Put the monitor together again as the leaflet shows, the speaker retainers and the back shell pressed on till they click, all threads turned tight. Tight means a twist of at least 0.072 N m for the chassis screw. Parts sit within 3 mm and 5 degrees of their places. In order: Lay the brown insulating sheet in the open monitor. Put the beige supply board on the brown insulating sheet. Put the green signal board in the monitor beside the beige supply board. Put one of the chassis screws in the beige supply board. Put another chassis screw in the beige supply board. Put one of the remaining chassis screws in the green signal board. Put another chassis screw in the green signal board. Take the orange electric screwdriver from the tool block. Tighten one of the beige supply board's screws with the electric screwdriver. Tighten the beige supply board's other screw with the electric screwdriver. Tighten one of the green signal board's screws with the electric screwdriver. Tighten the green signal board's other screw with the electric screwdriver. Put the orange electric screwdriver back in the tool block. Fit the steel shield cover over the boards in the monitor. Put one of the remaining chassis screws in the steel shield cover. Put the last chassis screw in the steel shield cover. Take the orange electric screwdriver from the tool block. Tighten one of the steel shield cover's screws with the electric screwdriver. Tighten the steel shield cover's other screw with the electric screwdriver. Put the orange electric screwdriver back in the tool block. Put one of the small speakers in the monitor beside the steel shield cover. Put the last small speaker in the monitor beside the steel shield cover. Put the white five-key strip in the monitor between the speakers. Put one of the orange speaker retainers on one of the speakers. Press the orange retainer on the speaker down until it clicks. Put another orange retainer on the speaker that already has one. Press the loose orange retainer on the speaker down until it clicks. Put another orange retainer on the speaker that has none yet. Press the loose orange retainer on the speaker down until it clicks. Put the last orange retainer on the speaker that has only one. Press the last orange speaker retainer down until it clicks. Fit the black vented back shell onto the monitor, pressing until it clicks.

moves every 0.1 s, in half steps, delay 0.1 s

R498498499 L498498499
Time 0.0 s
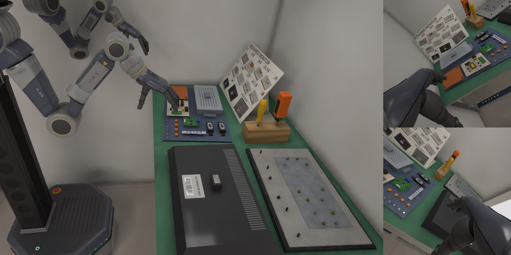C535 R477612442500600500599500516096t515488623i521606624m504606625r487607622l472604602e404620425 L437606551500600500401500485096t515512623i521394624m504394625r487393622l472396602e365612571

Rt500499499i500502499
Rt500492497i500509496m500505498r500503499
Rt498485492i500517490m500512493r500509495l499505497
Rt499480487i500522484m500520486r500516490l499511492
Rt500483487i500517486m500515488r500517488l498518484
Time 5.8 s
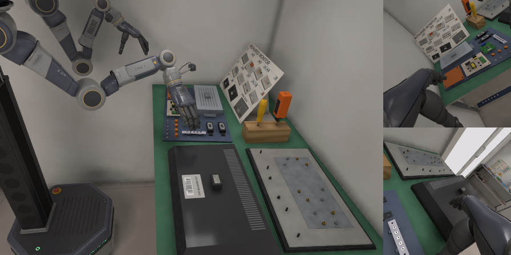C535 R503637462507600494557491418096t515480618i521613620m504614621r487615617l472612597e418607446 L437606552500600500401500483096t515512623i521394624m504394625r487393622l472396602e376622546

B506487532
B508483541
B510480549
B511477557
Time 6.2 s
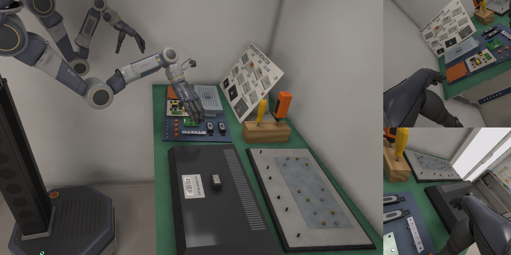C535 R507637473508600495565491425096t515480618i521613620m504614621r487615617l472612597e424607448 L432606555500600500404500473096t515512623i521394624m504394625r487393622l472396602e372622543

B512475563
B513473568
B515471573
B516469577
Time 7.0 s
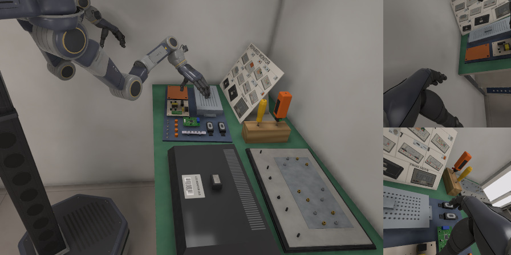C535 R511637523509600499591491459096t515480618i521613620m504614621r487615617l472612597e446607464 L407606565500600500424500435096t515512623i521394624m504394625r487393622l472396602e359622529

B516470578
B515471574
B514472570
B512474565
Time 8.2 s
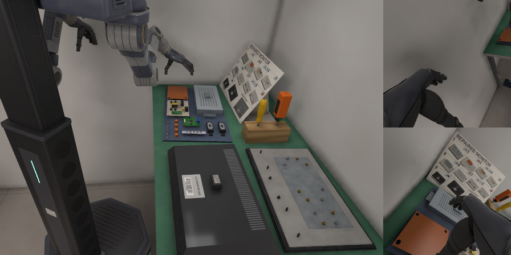C535 R491637573509600503599491505096t515480618i521613620m504614621r487615617l472612597e460607492 L379606563500600500463500407096t515512623i521394624m504394625r487393622l472396602e353622508

hold
hold
hold
hold
hold
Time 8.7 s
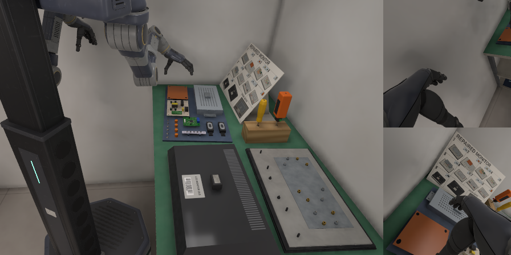C535 R490637573509600503599491505096t515480618i521613620m504614621r487615617l472612597e460607492 L379606563500600500462500407096t515512623i521394624m504394625r487393622l472396602e353622508

hold
hold
R501508498e499508502 L501508498e500508500
R501524498e499524502 L501524498e500524500
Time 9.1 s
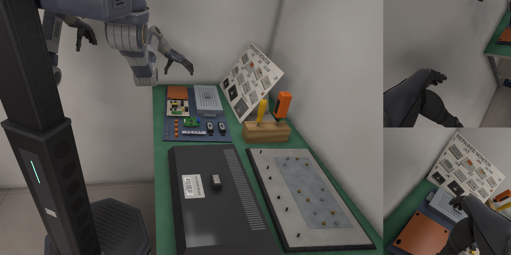C535 R491637573509600503599491505096t515480618i521613620m504614621r487615617l472612597e460607492 L379606563500600500462500407096t515512623i521394624m504394625r487393622l472396602e353622508

R499540497e501536503 L501540498e501538498
R499548497e502542501 L501546498e500544494
R501546496e500542500 L499546497e500544494
R501538496e499540502 L499538497e501540503
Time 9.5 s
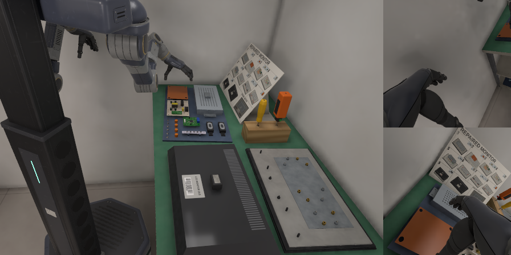C535 R490647573509600503599491505096t515480618i521613620m504614621r487615617l472612597e460614492 L379615563500600500462500407096t515512623i521394624m504394625r487393622l472396602e353629506

R501524498e501532504 L499524496e499532515
L501508496
hold
hold
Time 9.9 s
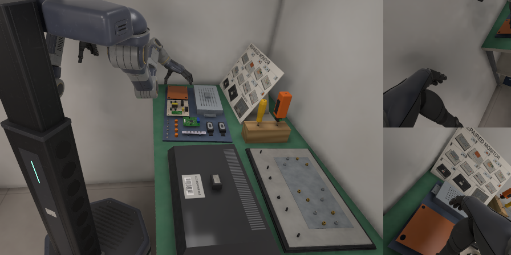C535 R491651573509600503599491505096t515480618i521613620m504614621r487615617l472612597e460621492 L379620563500600500462500407096t515512623i521394624m504394625r487393622l472396602e352636508

hold
hold
R501508496
R502514494
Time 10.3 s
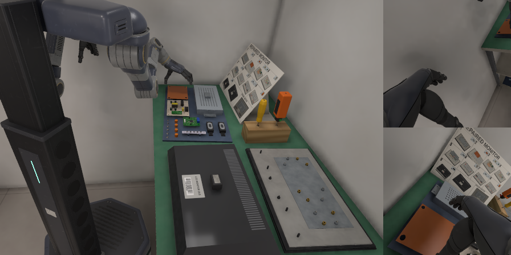C535 R491651573509600503599491505096t515480618i521613620m504614621r487615617l472612597e460621492 L379620563500600500462500407096t515512623i521394624m504394625r487393622l472396602e353636508

R505518493
R504516495
hold
R501502498
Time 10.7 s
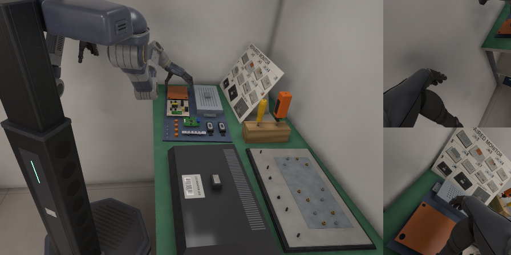C535 R491655572509600503599491505096t515480618i521613620m504614621r487615617l472612597e460622491 L379620563500600500462500407096t515512623i521394624m504394625r487393622l472396602e353636508

hold
hold
hold
R499512496501500504500
R499524496500500506500
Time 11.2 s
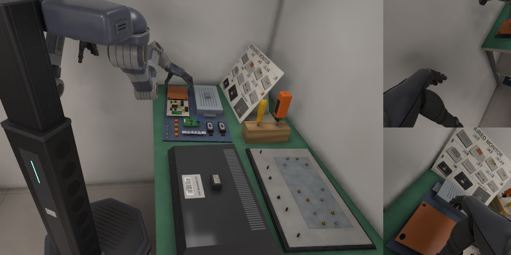C535 R491655572508600503599491505096t515480618i521613620m504614621r487615617l472612597e460622491 L379620563500600500462500407096t515512623i521394624m504394625r487393622l472396602e353636508

R501532496500500506500
R499532497500500506500
R499532497
R496526499
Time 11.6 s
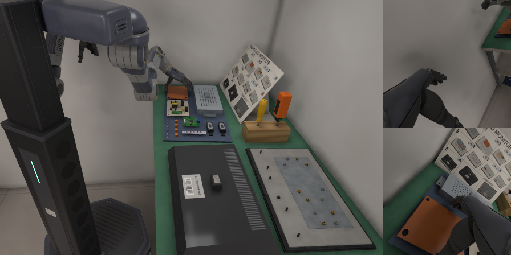C535 R491663572504600503600496505096t515480618i521613620m504614621r487615617l472612597e460623490 L379620563500600500462500407096t515512623i521394624m504394625r487393622l472396602e353636508

R491516497
R484504497
R482500498501500498500
R484500498499500496500
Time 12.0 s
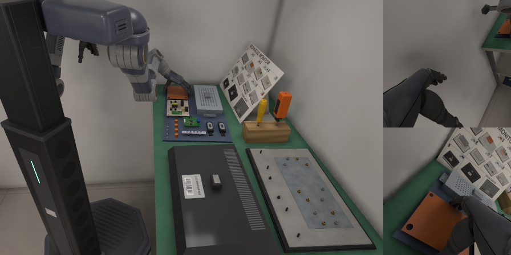C535 R488666572504600503600496505096t515480618i521613619m504614621r487615617l472612597e459623489 L379620563500600500462500407096t515512623i521394624m504394625r487393622l472396602e353636508

R491500497500500494500
R499500497500500494500
R508500496
R513498498501500498500
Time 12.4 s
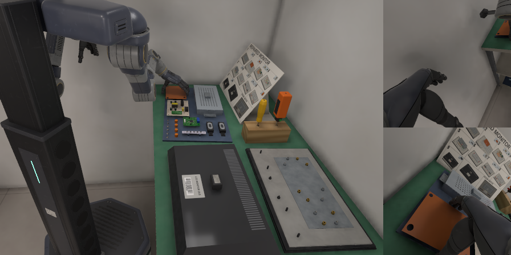C535 R487666571508600503600492505096t515480618i521613619m504614621r487615617l472612597e458623489 L379620563500600500462500407096t515512623i521394624m504394625r487393622l472396602e353636508

R511498498
hold
hold
Rt500504502i500497502m500496502r500496503l500496503
Rt500505503i500496503m500496503r500495503
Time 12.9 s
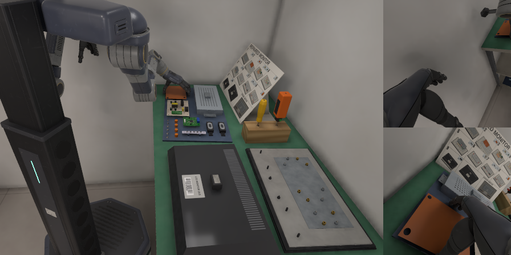C535 R489666571509600503599491505096t515480618i521613619m504614621r487615617l472612597e459623489 L379620563500600500462500407096t515512623i521394624m504394625r487393622l472396602e353636507

Rt500504502i500496503m500496503r500495503l500496503
Rt500499499i500494503m500496502r500494503l500495503
R503500499t500499499i500493503m500495502r500494502l500494504
Rm500495501r500494501
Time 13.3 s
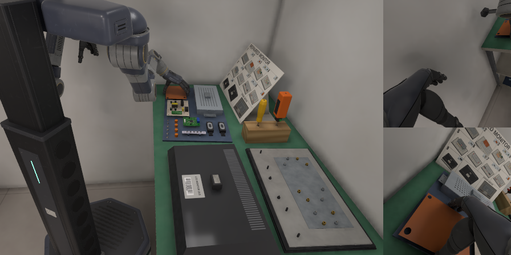C535 R489666571508600503599491505096t515481619i521609623m504609624r487609620l472607600e459623489 L379620563500600500462500407096t515512623i521394624m504394625r487393622l472396602e353636507

Ri500496502m500495501r500495500
Ri500501499m500495500r500495500l500498501
Rm500494500r500495500l500497502
Rm500495500r500501500
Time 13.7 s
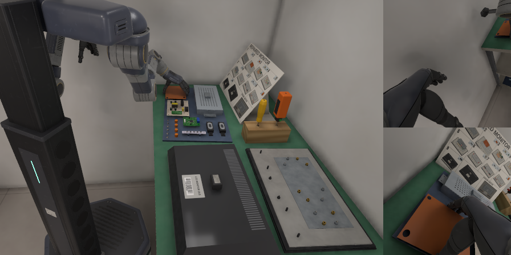C535 R489666572509600503599491505096t515479618i521603625m504603625r487602621l472602604e459623490 L379620563500600500462500407096t515512623i521394624m504394625r487393622l472396602e353636507

Rm500499500r500501500l500501500
Rt499506502i500499500r500499500l500497501
Rm500499501r500499500
Rr500499500
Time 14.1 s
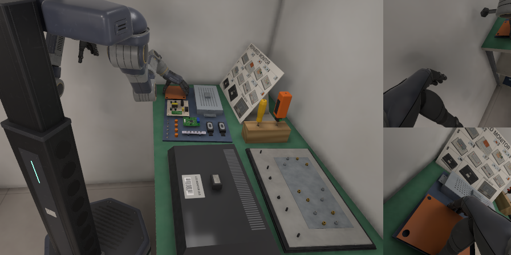C535 R489666572509600503599491505096t515479618i521603625m504601625r487602621l472599605e459623489 L379620563500600500462500407096t515512623i521394624m504394625r487393622l472396602e353636507

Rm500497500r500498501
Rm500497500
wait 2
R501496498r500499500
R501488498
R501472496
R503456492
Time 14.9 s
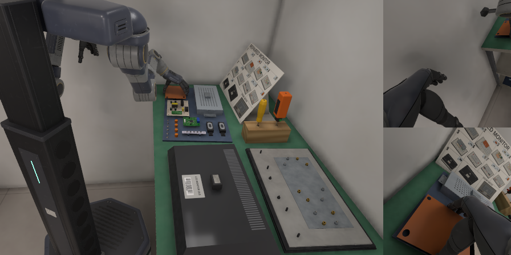C535 R489665572509600503599491505096t515480619i521602625m504601625r487602622l472597606e459623490 L379620563500600500462500407096t515512623i521394624m504394625r487393622l472396602e353636507

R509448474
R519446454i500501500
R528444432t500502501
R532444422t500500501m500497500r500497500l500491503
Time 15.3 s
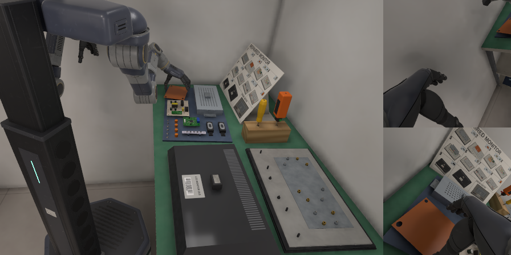C535 R491655567509600503599491505096t515484620i520598626m504599625r487601622l472597606e460625487 L379620563500600500462500407096t515512623i521394624m504394625r487393622l472396602e353636508

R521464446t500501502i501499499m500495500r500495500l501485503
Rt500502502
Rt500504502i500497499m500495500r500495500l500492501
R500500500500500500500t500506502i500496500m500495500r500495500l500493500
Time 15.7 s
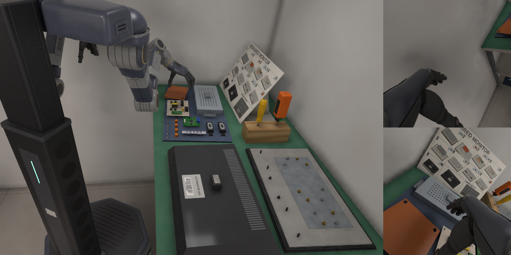C535 R495647556508600503599491505096t515484622i521598626m504595625r487597622l473584609e462629480 L379620562500600500462500407096t515512623i521394624m504394625r487393622l472396602e353636508

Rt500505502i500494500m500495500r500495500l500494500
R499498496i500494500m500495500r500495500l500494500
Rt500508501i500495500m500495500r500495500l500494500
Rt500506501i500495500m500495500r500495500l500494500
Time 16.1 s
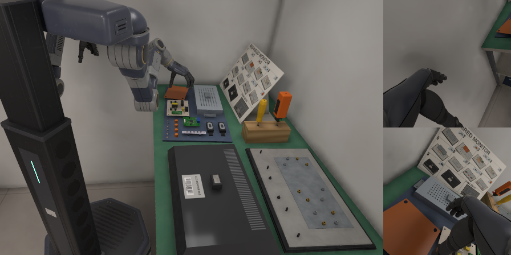C535 R495647556508600503599492505086t515490624i521592625m504589625r488591622l473576609e462629480 L379620563500600500462500407096t515512623i521394624m504394625r487393622l472396602e353636508

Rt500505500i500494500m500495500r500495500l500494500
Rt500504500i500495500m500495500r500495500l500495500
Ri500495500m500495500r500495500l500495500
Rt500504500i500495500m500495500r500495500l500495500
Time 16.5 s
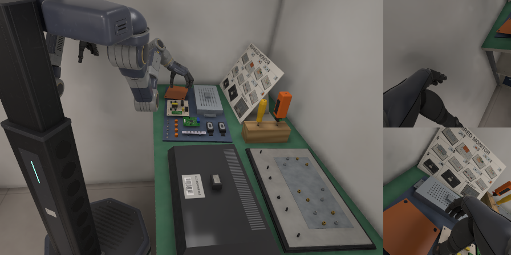C535 R495647556508600503599491505072t515498625i521586625m504583625r488585622l472569609e462629480 L379620563500600500462500407096t515512623i521394624m504394625r487393622l472396602e353636508

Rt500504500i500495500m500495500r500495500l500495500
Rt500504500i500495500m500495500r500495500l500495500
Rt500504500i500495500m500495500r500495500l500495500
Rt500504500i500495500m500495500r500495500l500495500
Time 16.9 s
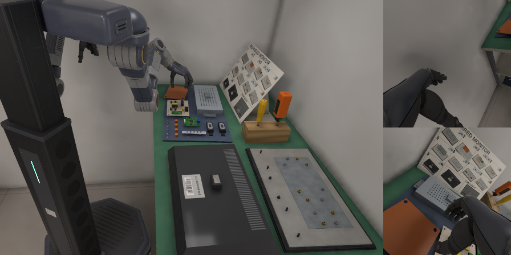C535 R495647556508600503599491505061t515503625i521580625m504576625r488579622l472563609e462629480 L379620563500600500462500407096t515512623i521394624m504394625r487393622l472396602e353636507

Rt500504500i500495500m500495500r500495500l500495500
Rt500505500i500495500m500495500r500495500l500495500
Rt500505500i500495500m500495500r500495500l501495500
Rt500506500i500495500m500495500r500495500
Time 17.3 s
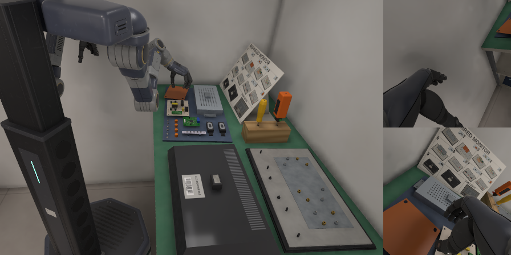C535 R495647556508600503599491505050t515507625i521574625m504570626r488572622l472557609e462629480 L379620563500600500462500407096t515512623i521394624m504394625r487393622l472396602e353636508

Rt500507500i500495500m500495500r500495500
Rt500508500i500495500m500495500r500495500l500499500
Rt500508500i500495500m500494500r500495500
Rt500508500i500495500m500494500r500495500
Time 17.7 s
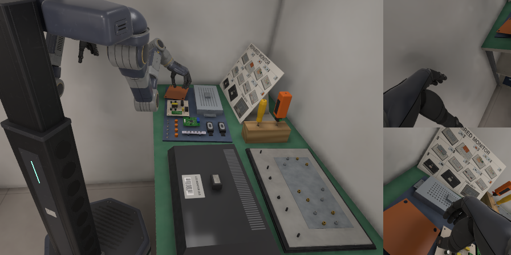C535 R495647556508600503599491505036t515515625i521568625m504564626r488566622l473553609e462629480 L379620563500600500462500407096t515512623i521394624m504394625r487393622l472396602e353636508

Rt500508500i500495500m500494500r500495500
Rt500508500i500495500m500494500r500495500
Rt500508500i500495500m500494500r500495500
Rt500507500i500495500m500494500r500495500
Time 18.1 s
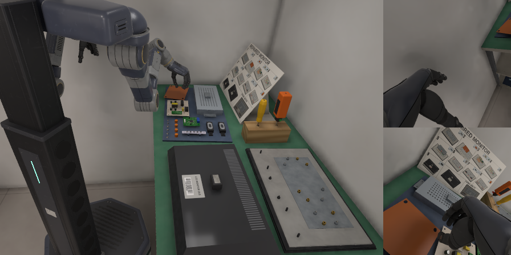C535 R495647556508600503599491505020t515525625i521562625m504557626r488560622l473553609e462629480 L379620563500600500462500407096t515512623i521394624m504394625r487393622l472396602e353636508

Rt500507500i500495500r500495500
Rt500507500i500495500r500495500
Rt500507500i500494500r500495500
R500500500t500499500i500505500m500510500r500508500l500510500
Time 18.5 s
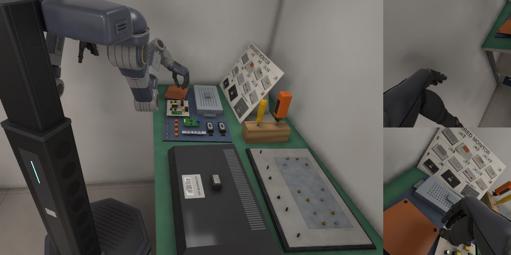C535 R495647556508600503599491505005t515533625i521556626m504551626r488554622l473553609e462629480 L379620563500600500462500407096t515512623i521394624m504394625r487393622l472396602e353636508

R497504508500504500500t500489499i500516500m500517499r500515500l500519500
R494510517500508500500t500479500i500522501m500527501r500525500l499521501
R489516532500514500500t500474500i500522500m500525500r500525500l499524501
R487522542500518500500t500473500i500527499m500525500r500527500l499524498
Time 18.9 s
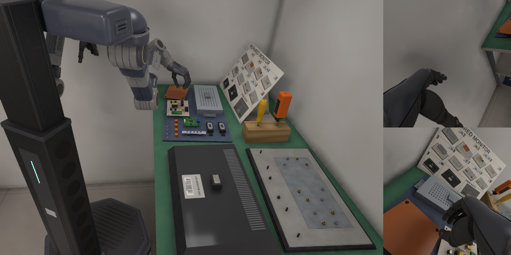C535 R495648558508600503600492502027t515526625i521568626m504567625r487567622l472569610e461628482 L379620563500600500462500407096t515512623i521394624m504394625r487393622l472396602e353636508

R486522546500520500500t500474499i500526499m500526499r500523501l501522495
R485522543500518500500t500474496i500530495m500524498r500522498l500523490
R489516532502514501500t500481495i500522494m500523495r500521495l501517491
R493510521502510501500t500487494r500516494
